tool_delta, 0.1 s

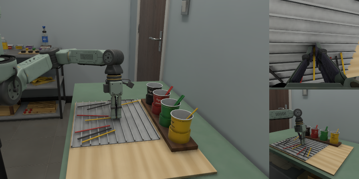R -66 417 809, 6 98 -20, 29 -21 -93, 7. Base. Camera 455, 1 35 94, 100 -4 0

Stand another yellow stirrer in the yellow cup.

R500504480500500500501 B500500500
